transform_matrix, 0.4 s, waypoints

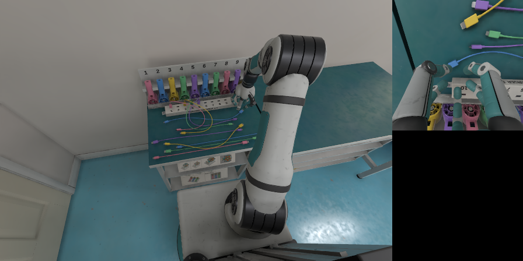R 614 -191 65, 5 -1 -100, 78 63 3, 42, tips 0 -31 147, 29 -7 147, 15 23 147, -17 23 147, -29 -9 147. Base. Head -10 56. Camera 13 173 756, 55 -10 -83, -17 -99 0
matrix: -0.627 0.778 0.050 0.614 0.778 0.628 -0.008 -0.191 -0.038 0.033 -0.999 0.065; gripper: 0.042; thumb: 0.000 -0.031 0.147; index: 0.029 -0.007 0.147; middle: 0.015 0.023 0.147; ring: -0.017 0.023 0.147; little: -0.029 -0.009 0.147
base: 0.000 0.000 0.000
head: -0.172 0.973

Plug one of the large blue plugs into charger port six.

matrix: -0.488 0.873 0.005 0.610 0.873 0.488 0.003 -0.207 0.000 0.005 -1.000 0.062; thumb: 0.000 -0.029 0.147; index: 0.028 -0.008 0.147; middle: 0.016 0.023 0.147; ring: -0.017 0.024 0.147; little: -0.028 -0.009 0.147
